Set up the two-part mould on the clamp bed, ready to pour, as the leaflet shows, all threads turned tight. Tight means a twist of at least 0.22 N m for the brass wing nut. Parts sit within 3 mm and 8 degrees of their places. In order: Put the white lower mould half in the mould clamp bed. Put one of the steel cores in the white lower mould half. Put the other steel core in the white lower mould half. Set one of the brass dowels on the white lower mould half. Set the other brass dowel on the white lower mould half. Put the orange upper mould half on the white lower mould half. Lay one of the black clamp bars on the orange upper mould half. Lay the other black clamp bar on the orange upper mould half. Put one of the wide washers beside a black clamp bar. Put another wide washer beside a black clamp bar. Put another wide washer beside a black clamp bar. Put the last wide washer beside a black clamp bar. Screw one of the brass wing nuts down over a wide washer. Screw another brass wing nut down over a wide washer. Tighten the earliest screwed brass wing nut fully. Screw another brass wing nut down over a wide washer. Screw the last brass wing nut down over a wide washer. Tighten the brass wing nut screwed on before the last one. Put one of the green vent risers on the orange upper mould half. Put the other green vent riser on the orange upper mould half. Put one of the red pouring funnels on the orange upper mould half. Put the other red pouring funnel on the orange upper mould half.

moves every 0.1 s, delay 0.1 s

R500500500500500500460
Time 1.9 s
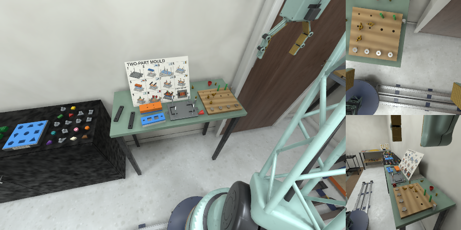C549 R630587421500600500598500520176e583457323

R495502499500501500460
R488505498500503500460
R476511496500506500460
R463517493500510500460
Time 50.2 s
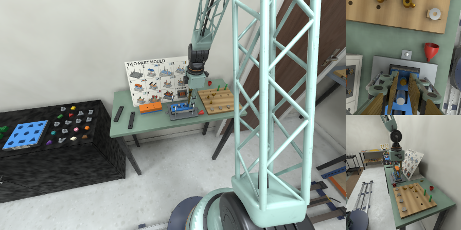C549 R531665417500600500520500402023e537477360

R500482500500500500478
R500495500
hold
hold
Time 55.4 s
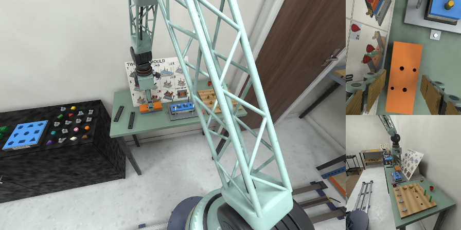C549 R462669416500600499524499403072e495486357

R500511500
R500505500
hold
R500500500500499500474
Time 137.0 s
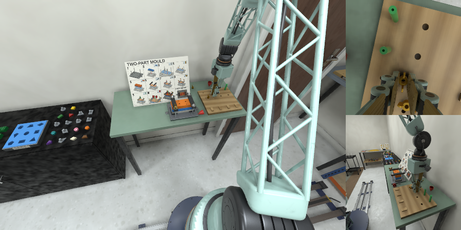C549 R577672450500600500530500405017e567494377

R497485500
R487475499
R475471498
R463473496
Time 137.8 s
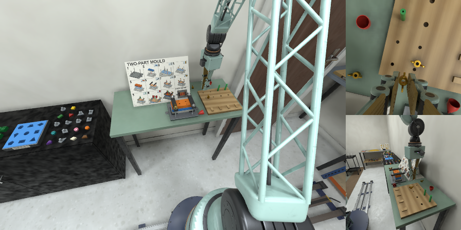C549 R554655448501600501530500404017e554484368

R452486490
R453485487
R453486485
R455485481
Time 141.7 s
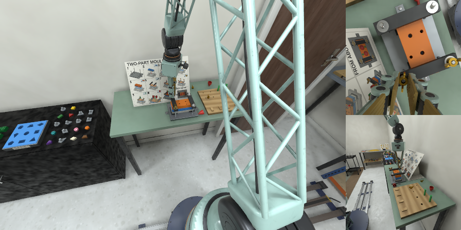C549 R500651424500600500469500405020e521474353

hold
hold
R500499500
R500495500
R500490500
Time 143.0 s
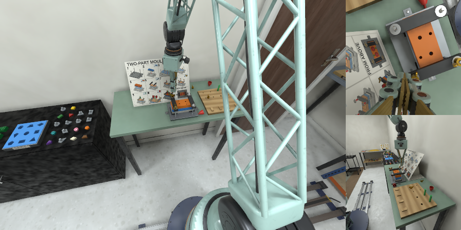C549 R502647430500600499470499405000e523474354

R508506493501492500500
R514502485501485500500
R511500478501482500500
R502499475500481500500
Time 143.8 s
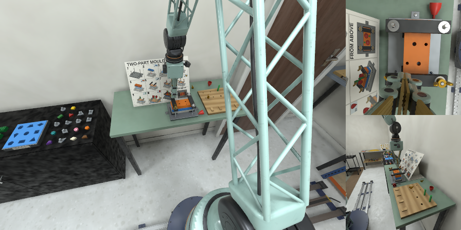C549 R501649418500600501513501401000e522470349

R478501513499481500500
R486500520499481500500
R496500525500481501500
R505500525500480501500
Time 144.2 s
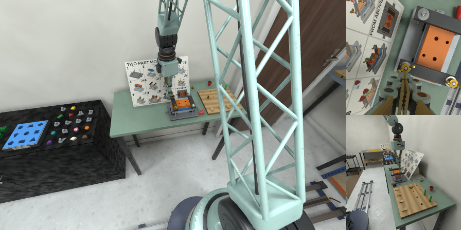C549 R493649423501600499541499409000e517473351

R516500519500481501500
R522500513501481501500
R525500500501481501500
R523500490501481501500
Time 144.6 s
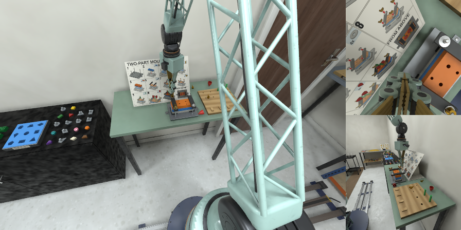C549 R500649430500600499566499425000e520476356

R517500481501481500500
R510500476501481499500
R496500476500481499500
R487500478499481498500
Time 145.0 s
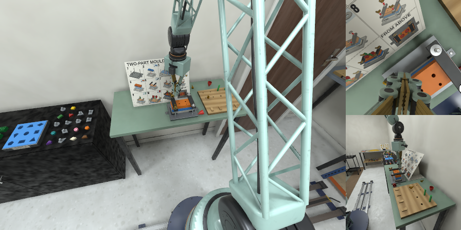C549 R506649422499600501584502446000e525472352

R479500486499481499500
R475501496499481500500
R477501507498481500500
R479501516498481500500
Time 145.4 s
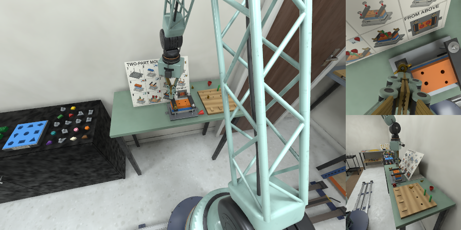C549 R497649418501600501596500473000e520471348

R489501523499481501500
R500500526500481501500
R512500523500481501500
R519501516501481501500
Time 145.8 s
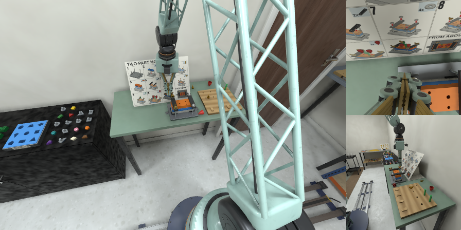C549 R494649427501600499600499502000e517475353

R524500506501482501500
R525500498501482500500
R521501486501481500500
R513499478501481500500
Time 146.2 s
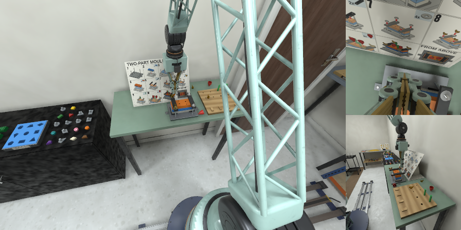C549 R504650429500600499595501530000e523476355

R502499475501481499500
R492500477501481499500
R482500482500481499500
R477500489499481499500
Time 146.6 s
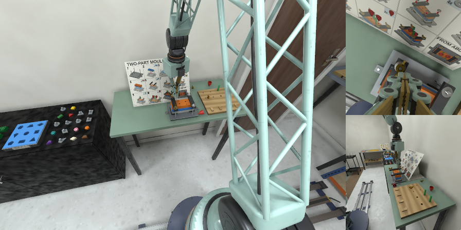C549 R504649419500600502583499556000e524471350

R475501501498481500500
R478501511499481500500
R485501521499481501500
R494500524499481501500
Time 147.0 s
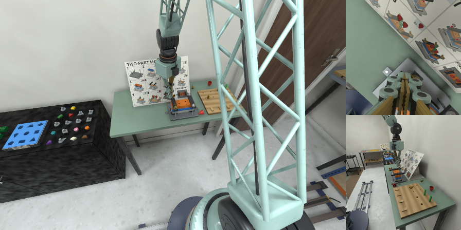C549 R494650420501600500563499578000e518472350

R506500524500481501500
R514501521501481501500
R521500514501481501500
R525500502501482501500
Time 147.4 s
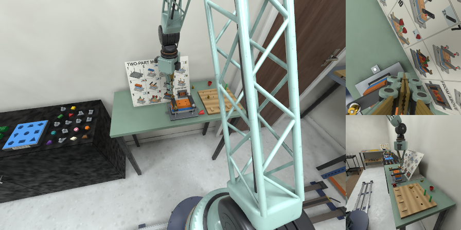C549 R497650430500600499538501592000e519476355

R523499490502482500500
R519500482501481500500
R507500477500481499500
R498500475500481499500
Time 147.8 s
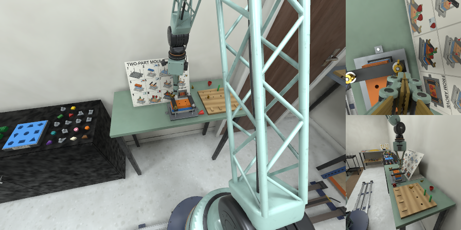C549 R506650425499600501511499599000e525474354

R488501476499481499500
R480500485498481499500
R475501496498481499500
R475500505498481500500
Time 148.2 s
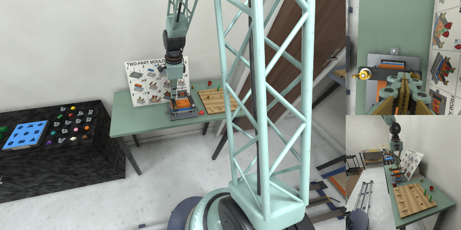C549 R500650417500600501482499598000e522471349

R482501515498481500500
R489501523499481501500
R498500526500481501500
R506501523501482501500
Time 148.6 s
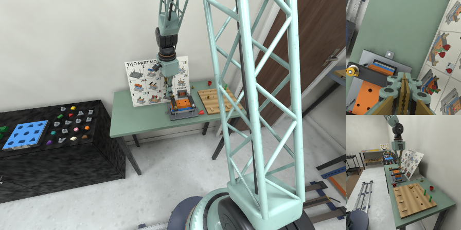C549 R494650424501600499455501589000e517474352

R507497515501489501500
R504492506
R502490498
R505489492501500500534
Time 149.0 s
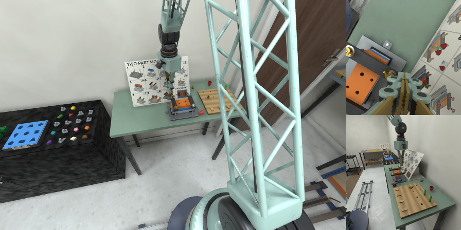C549 R496648429500600499443500582000e519476355

R508492488
R509497487
R507501491
R504502494
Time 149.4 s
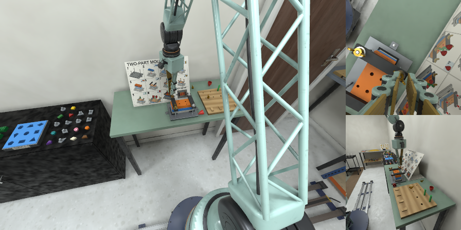C549 R499645425500600501443499582022e521472350

R501502498
hold
hold
hold
R500498500500499500500
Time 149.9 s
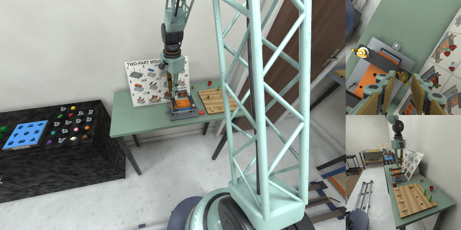C549 R500646424500600500443500582034e521472350

R500495500500497500500
R500496500500492500500
R500500500500487500500
R500502500499484500500
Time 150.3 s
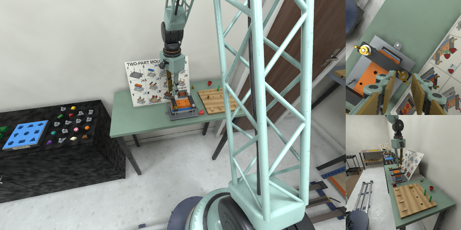C549 R500645424500600500436500577034e522471349

R500501500500483500500
R500501500500483500500
R500501500500483500500
R500502501500483500500
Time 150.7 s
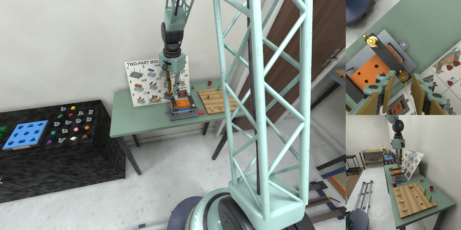C549 R500645424500600500419500558034e522471350

R500502500500485500500
R500501500500491500500
hold
hold
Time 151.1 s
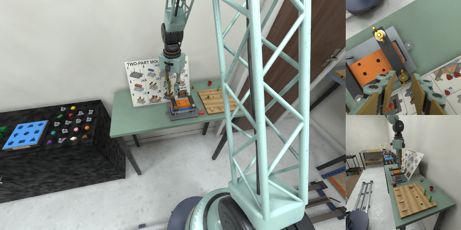C549 R500646424500600500409500542034e521472350

R500505500500501500500
R500510500
R500513500500502500500
R500511499
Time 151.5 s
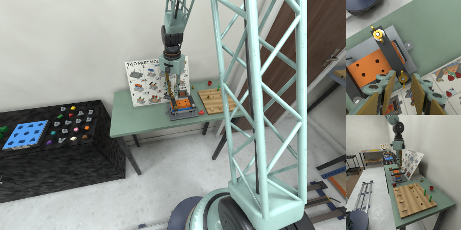C549 R500649424500600500410500543034e521473351

R500508499
R500505500500501500500
hold
hold
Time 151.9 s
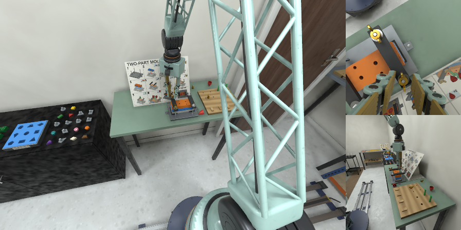C549 R500652424500600500411500545034e520475354

R500500500500500500474
hold
hold
hold
hold
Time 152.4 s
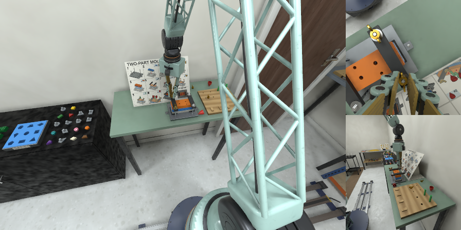C549 R500652424500600500411500545017e520475354

hold
R500500500500502500500
R500500500500515500500
R500500500500529500500
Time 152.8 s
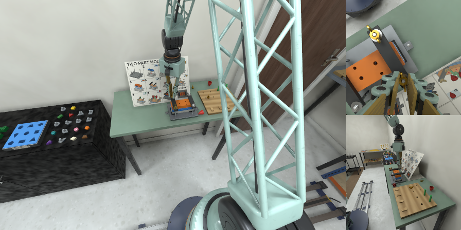C549 R500652424500600500413500549016e520475354

R500500500500536500500
R500500500500537500500
R500500500500537500500
R500500500500537500500
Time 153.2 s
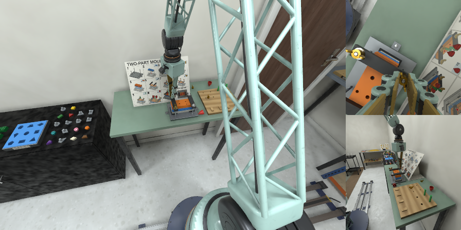C549 R500652424500600500450500587016e521475354

R500500500500537500500
R500500500500536500500
R500500500500536500500
R500500500500537500500
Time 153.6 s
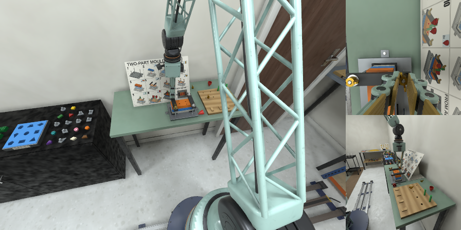C549 R500652424500600500503500600016e521475354

R500500500500537500500
R500500500500537500500
R500500500500537500500
R500500500500538500500
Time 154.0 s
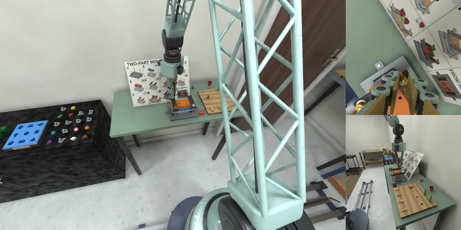C549 R500652424500600500555500583016e521475354

R500500500500538500500
R500500500500537500500
R500500500500528500500
R500500500500500500500
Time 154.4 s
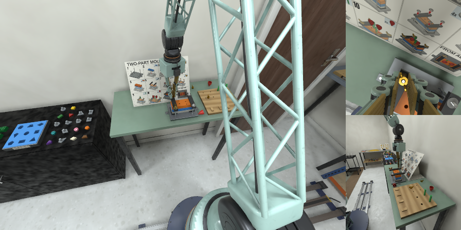C549 R500652424500600500589500546016e521475353

hold
hold
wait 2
R500500500500499500516
hold
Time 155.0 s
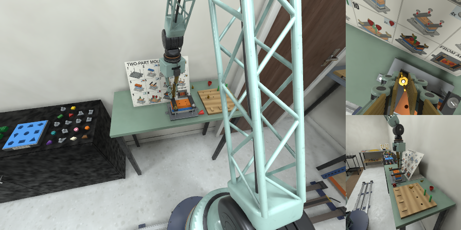C549 R500652424500600500587500549016e521475354

hold
hold
hold
R500492500
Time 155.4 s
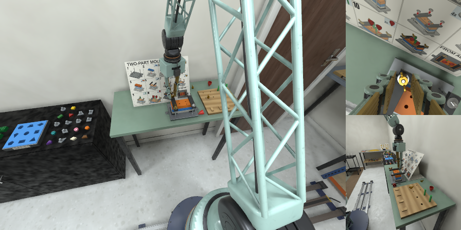C549 R500652424500600500587500550032e521475354

R500481500
R501478496500502500500
R502485491500506500500
R504492482500511500500
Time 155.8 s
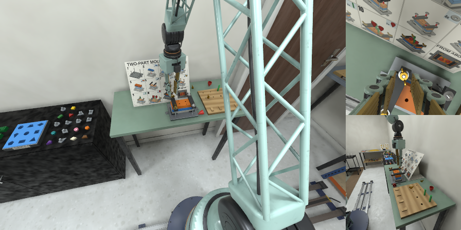C549 R500645423500600500588500548032e522471349

R505496472500515500500
R506497467500518500500
R507499465499519500500
R507501467498518500500
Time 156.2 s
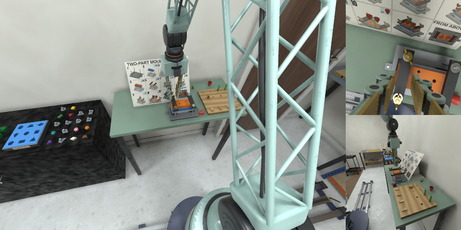C549 R502643410500600501597500526032e523466342

R506504470498516500500
R504505478499512499500
R503506486499508499500
R501504494499504500500
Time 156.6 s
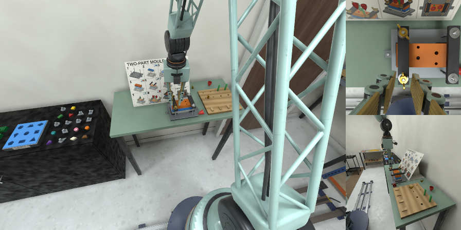C549 R505645399500600501600500504032e524462336

R501502498498501500503
hold
hold
hold
